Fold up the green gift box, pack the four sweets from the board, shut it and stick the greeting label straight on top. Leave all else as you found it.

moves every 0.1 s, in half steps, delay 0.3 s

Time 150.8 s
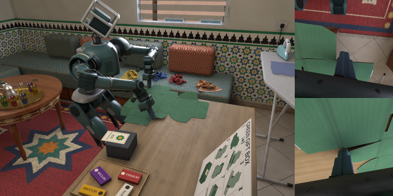C528 R506681525542589484536500593000e428603491 L502684635503600498551500586000e509634711

hold
R504502495 L491500506500502500500
R509500487 L483498513502502501500
R509490484 L485482514502502501500
R505476489 L493462510
R502464494 L498446503
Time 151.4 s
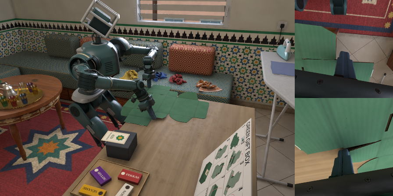C528 R507681525542589484536500593000e429603491 L501684635503600498551501586000e509634711

R500458500500500500540 L500444500
R498470523498500496540e502480504 L510462497498494506500
R497486549495500489540e517484510 L519482494495488514500
R493496581494500484540e539494518 L537490490491478523500
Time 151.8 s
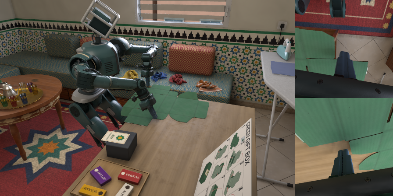C528 R508677523542590485536499593000e427602491 L499677637503600498552500585000e509632712

R488496605492500480540 L549490483486470529500
R487494621490498476540 L558486480482464536500
R487496624490498476539 L562484478480462538500
R487496624492500477500 L566482476481460540500
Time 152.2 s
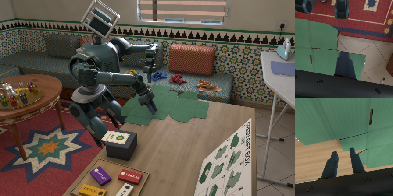C528 R507672532548586482536499593032e430599493 L503671636494600494544508589000e509629713

R488494619493500475500 L568482475481460540500e504500495
R487496604494500478500 L568482475481460540500e507506487
R489498583494498484500 L570480474479460539500e509510484
R494508557495498489500 L569484473481460540500
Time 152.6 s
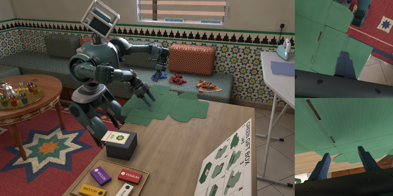C528 R504671557562575477535500594068e450600504 L516668631471593476514529595000e508630714

R495518534497500493500 L569486473481460540500
R498532516 L567492469481458540500
R499544504 L564498470482460539500
R502546501 L562504468482460539500
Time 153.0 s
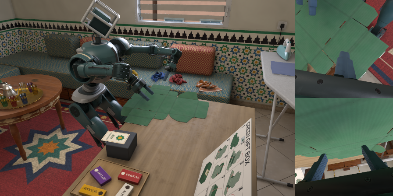C528 R502671575571566474534500594080e466604521 L530664626455576453476540588000e510632711

R500544500 L561510467479460539500
R501528498 L559512469479460539500
R496524499 L562512468481458540500
L566514466481458540500
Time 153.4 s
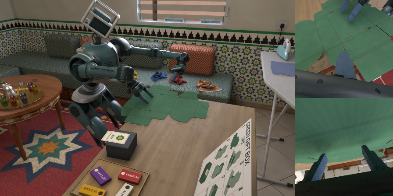C528 R502678578572565474534500594080e469610525 L542662620452557433445540573000e512637705

L568514467482460539500
L563512471483464537500
L556510474484466533500e494538471
L545512478487472528500e491540471
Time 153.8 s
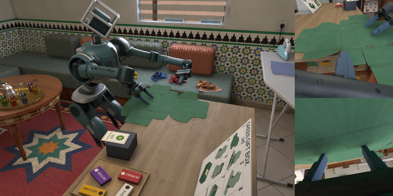C528 R503680578574562473534500594080e470611526 L557665613464529411414526544000e512644700

L534518483490480520500e491532474
L522534486493488513500
L514550488497492508500
L507556487
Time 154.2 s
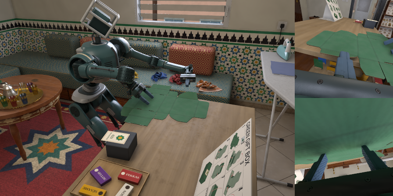C528 R503680578574562473534500594080e470612526 L568667608481512403402506520000e511652693

L502552487500498500500
L498536476
L493520465
L493506455
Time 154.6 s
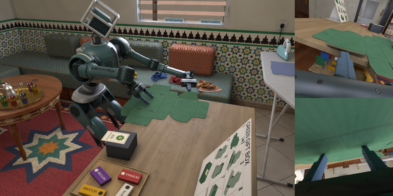C528 R503680578574562473534500594080e470612526 L571675606486507401401500514000e511657687

L491500454
L492482470500502500500
L494462488500506500500
L496446499500506500500
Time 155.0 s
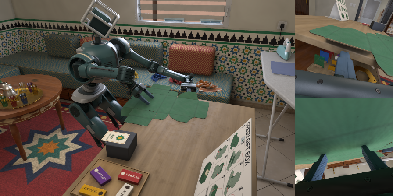C528 R503680578574562473534500594080e470612526 L570681599487507401401501513000e510659682

L494442501500508500500
L494454498500508503500
L493468493499508502500e508482503
L487490481500510500500
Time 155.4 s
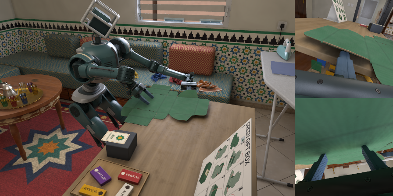C528 R503680578574562473534500594080e470612526 L568674595484507402401501516000e511657683

L481510469500514500500
L472524460500516500500
L469528458500516500500
L473514469500514500500
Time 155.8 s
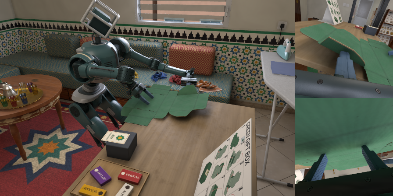C528 R503680578574562473534500594080e470611526 L566667594478507403402501522000e513654683

L477496481502512501500
L476474495502512501500
L470458503502516501500
L467454508502518501500
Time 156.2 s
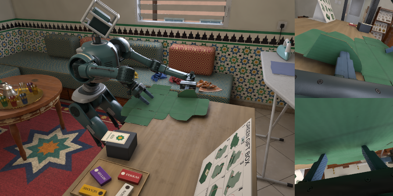C528 R503680578574562473534500594080e470611526 L561670587468507405405501532000e514655675

L467458508500516500500
L469464509500512500500
L470466511500510500500
L462468515503508500500e496490539
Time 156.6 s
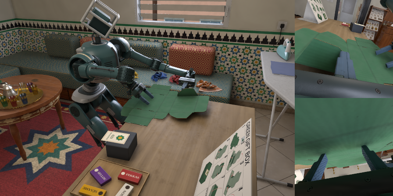C528 R503680578574562473534500594080e470611526 L556663588459508409409500541000e515652677

L453468518503508500500e494490550
L453474518
L459480515500504500500
L458486517500504500500
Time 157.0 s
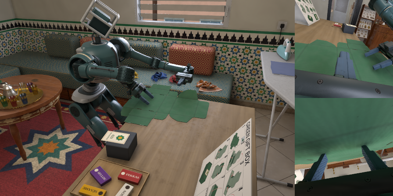C528 R503680578574562473534500594080e470611526 L548655590452509413412501548000e515651683

L452488519503502500500
L446494520
L447498519503500500500
L453504518503498500500
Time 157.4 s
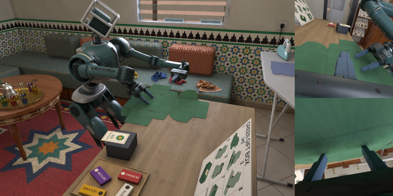C528 R503680578574562473534500594080e470611526 L538650594450510414414501551000e512650693

L457508516503496500500
L453514518504496498500
L446522520504494498500
L446526520504494498500
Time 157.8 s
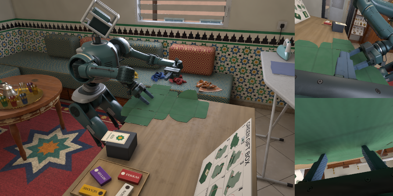C528 R503680578574562473534500594080e470611526 L527649598450513414413500550000e508650703

L453526518504494498500
L473516510
hold
L502502501
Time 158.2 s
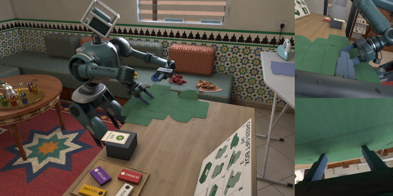C528 R503680578574562473534500594080e470612526 L516653602455516412411500546000e501649713

hold
hold
hold
L505500496
L523490489499502502500
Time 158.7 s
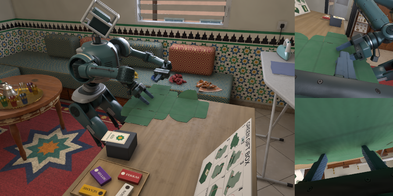C528 R503680578574562473534500594080e470611526 L512655604456517412411501545000e499648717

L547480482496506502500e530504462
L574474472495508504500
L591476467495510504500
L598490462495506504500
L601506462495502504500
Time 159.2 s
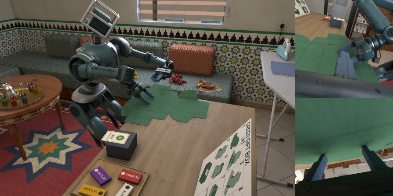C528 R502680578574562473534500594080e470611526 L517652602454516413411501547000e502649713

L597526468496498502500
L588538477497494500500
L573542488500490500500
L556538498503490500500
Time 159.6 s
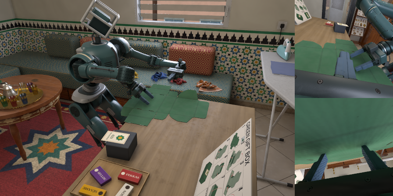C528 R503680578574562473534500594080e470611526 L536650595449511414414500551000e511651694

L538532515508488496500
L525530530514484495500e495492538
L518532550519480491500e485490568
L517534562523478492500e481488578
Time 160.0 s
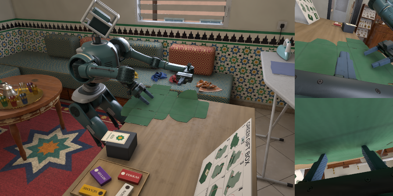C528 R503680578574562473534500594080e470611526 L551657592453510412412500547000e515651682

L514532557520482492500e481488568
L511524543516486494500
L506514522510492497500
L504506508
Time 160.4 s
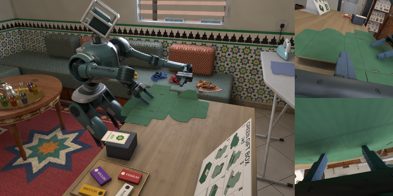C528 R503680578574562473534500594080e470611526 L556663601466523409406500535000e512649694

hold
hold
hold
hold
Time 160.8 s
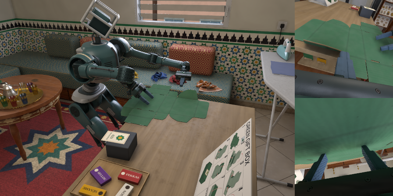C528 R503680578574562473534500594080e470612526 L557666607473531409404500528000e510647701

hold
L503504500
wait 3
R495502496505500511500 L513506492492500501500
R492482497505498514500 L526510484482500504500
R493474500507498515500 L535512479477502508500
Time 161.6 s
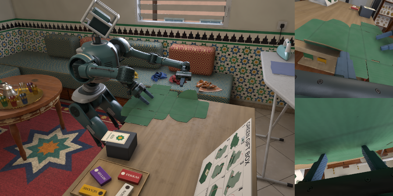C528 R503680578574562473534500594080e470612526 L557666607473531409404500529000e510647700

R484476506507500517500 L537512480474502509500
R469492509510500524500 L530520479478502506500
R455500514511500533500 L517532480485502504500
R440504521516500543500 L506538482492502501500
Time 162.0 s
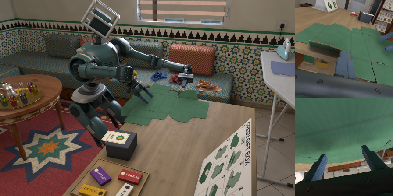C528 R502678577570567475534500594080e468608523 L561668605472523407404500529000e512651693

R431506527520500551500 L500540483496502502500
R423506528522500555500 L500528490
R424504527519500556500
R431502524518500550500
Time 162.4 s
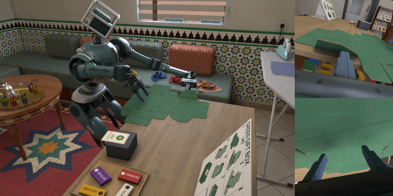C528 R494676580555581480534500594080e465606519 L566673601470508405405500530000e514654680

R442504522516500543500
R457508516511500530500
R473516510506500519500
R489530505503500510500
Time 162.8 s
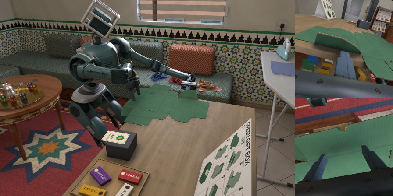C528 R479676586520598493534500594080e463609515 L565677599469507405405500531000e514654676

R497540500
R501542498
R504538498
R504524498
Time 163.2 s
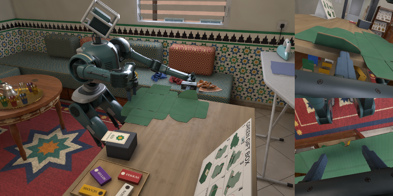C528 R471679589500600500534499594080e462613515 L566677599469507405405500531000e514654676

hold
R500502500
hold
hold
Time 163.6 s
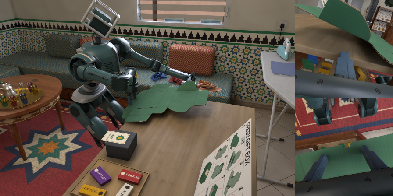C528 R471687588500600500534500594080e463617515 L566677599469507405405500531000e514654676

hold
hold
hold
L499500502
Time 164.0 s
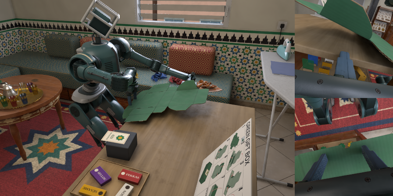C528 R471687588500600500534500594080e463617515 L566677599469507405405500531000e514654676

hold
L500500500
hold
L495500489
L490500473
L484500457
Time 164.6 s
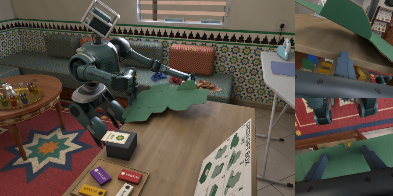C528 R471687588500600500534500594080e463617515 L565677600469507405405500531000e514654677

L481498444500502500500
L483498446
L484498454
R500494500 L489500470
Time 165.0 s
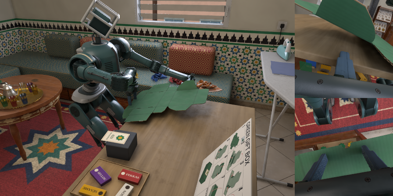C528 R471687588500600500534500594080e463617515 L563677593469507405405500531000e514655675

R500482500
R500472500500500497500
R500470500499500494500
R500470500497500490500
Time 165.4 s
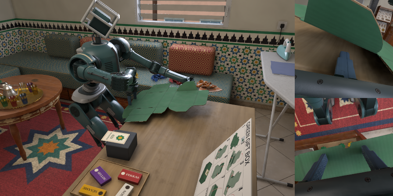C528 R471686589500600500534500594080e463617515 L560677585468507406405500532000e513657672

R503468500494500484500 L500500500
R511472498492500477500
R520478492491500474500 L500500500500502500500
R534488487488500472500
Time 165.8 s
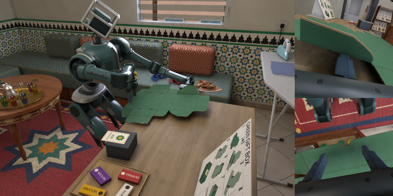C528 R471679588505600499534499594080e463613515 L560677585468507406405500532000e513657671

R546492484488500469500
R553494481487500466500
R555494478487500463500
R555492478487500463500
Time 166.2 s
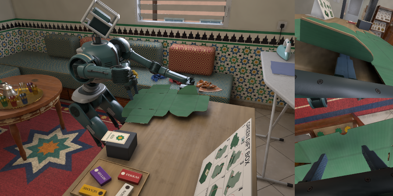C528 R476675586524597491534500594080e464608517 L560677585467507406406500533000e513656671

R556490481487500463500
R556490481487500463500
R556492481487500463500
R550494482488500469500
